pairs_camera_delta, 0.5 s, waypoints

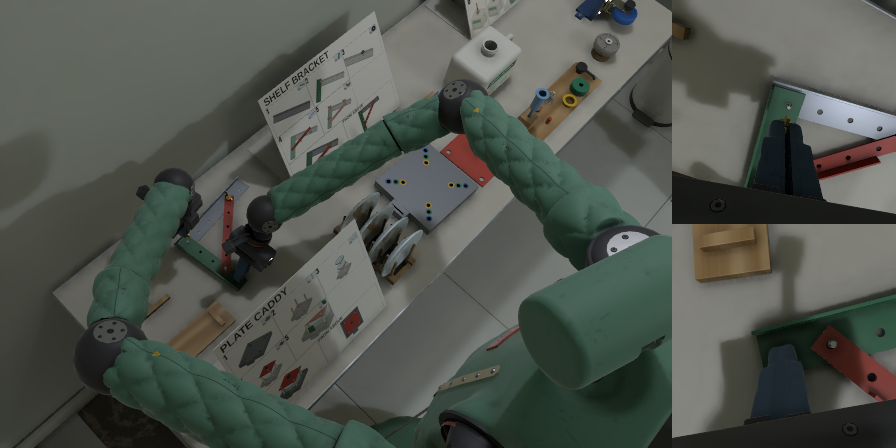R -238 127 1738, -37 71 59, -79 -58 20, 0. L -368 16 1703, -9 45 89, 53 -73 43, 2. Base. Camera 1649, 10 -44 -89

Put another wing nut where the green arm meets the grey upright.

R: position x=+0 y=+1 z=+2 rotation rx=+0.5 ry=+0.1 rz=+0.1 | L: position x=+1 y=-3 z=+4 rotation rx=+3.8 ry=-17.5 rz=-35.0 grip=-2 | base forward=+0 left=+0 turn_left=+0.0
